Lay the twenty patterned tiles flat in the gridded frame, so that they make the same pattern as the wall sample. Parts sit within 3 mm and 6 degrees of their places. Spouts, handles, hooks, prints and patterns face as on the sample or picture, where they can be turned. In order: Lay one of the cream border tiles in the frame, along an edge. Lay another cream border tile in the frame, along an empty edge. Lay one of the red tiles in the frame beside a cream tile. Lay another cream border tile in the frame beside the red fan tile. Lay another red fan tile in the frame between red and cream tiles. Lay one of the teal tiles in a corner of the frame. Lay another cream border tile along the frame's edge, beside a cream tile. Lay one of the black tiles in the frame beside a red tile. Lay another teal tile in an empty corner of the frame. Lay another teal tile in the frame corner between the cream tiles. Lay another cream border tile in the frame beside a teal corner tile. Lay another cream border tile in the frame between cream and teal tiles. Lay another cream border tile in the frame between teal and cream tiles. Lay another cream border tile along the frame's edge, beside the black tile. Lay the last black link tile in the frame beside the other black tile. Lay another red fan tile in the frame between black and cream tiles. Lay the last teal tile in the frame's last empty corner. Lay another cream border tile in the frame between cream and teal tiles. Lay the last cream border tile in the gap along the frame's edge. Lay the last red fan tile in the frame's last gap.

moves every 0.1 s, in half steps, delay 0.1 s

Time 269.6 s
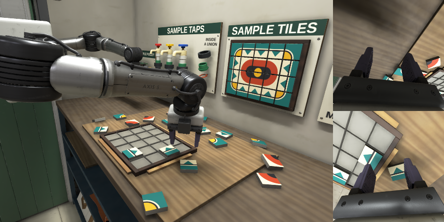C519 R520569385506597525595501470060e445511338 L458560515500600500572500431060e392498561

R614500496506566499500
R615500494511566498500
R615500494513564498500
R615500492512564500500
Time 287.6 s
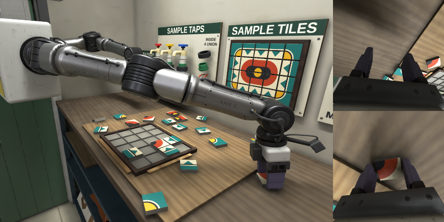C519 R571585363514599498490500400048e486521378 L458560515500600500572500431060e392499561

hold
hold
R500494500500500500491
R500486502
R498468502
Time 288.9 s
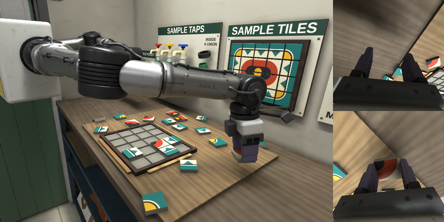C519 R548570371514599501509500400047e462515349 L458560515500600500572500431060e392499561

R400500537502474502500
R400500537502474502500e432508458
R398502537502474502500
R400502537502476502500
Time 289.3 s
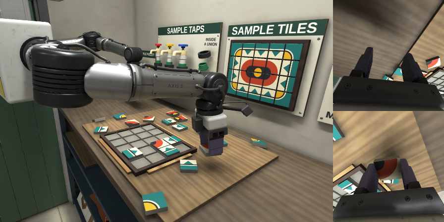C519 R528570379513599503527499404047e448516339 L458559515500600500572500431060e392499561

R398502537500476502500
R400502537500476502500e442498473
R400502537502474500500e443502478
R400506537502474502500e447500480
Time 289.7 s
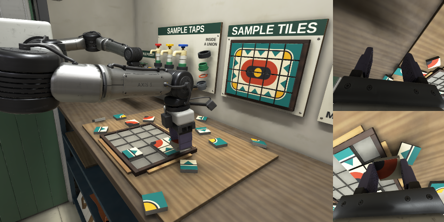C519 R507570387513599505543499410047e435516334 L458560515500600500572500431060e392499561

R405510534500476502500e452496483
R422516529500482500500e463496489
R444520520502486500500e473502493
R468518511
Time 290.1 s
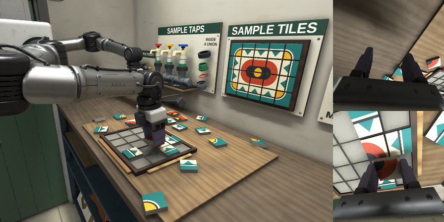C519 R489573393512599507557499418047e427515331 L458559515500600500572500431060e392499561

R487516506500496502500
R498510502
R500504500
hold
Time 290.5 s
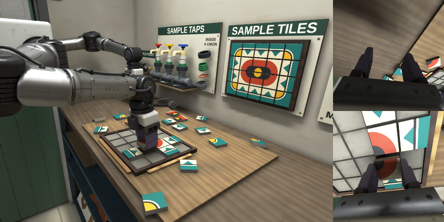C519 R486576395511599508559500419047e427515331 L458560515500600500572500431060e392499561

hold
hold
R500508500
R498516498
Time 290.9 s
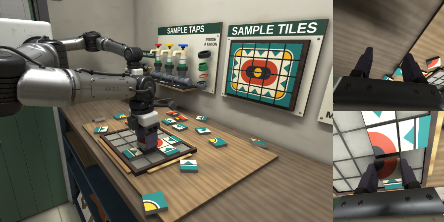C519 R486576394511599508559500419047e427515331 L458560515500600500572500431060e392499561

R498518498
R500514500
R502510500
R502506500500500500510
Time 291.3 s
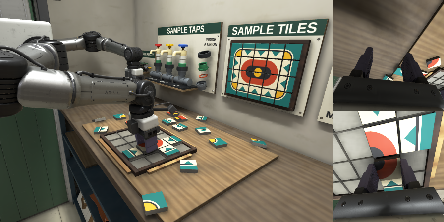C519 R485579394511599508559500419047e427515331 L458560515500600500572500431060e392499561

R500504500502500500507
hold
hold
hold
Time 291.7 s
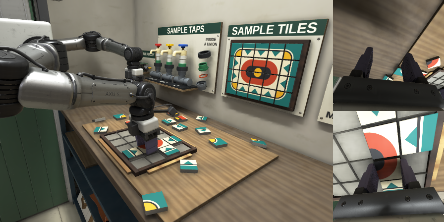C519 R485580394511599508559500419052e427515331 L458560515500600500572500431060e392499561

hold
hold
R500496500
R500490500
R504478501
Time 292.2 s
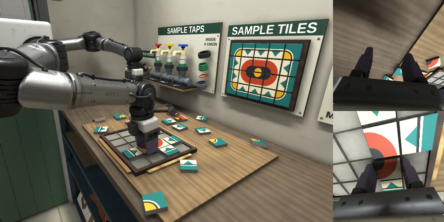C519 R485579394511599509559500419054e427515331 L458560515500600500572500431060e392499561

R512466502498502500506e504504501
R533460506496508497500
R559462510495516495500
R591474516493524495500
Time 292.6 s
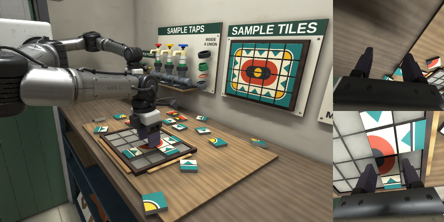C519 R490572395513599506556498417060e432515333 L458560515500600500572500431060e392499561

R612488520493530493500
R622494524494534491500e603502551
R624498524492534490500e598504554
R624500524492534488500
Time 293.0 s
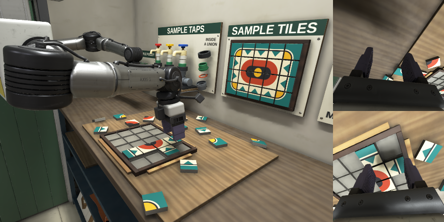C519 R513570399518598498536492407060e453515342 L458559515500600500572500431060e392499561

R624500522492534486500
R624500522494532487500
R624500522494532487500
R624500522495532485500
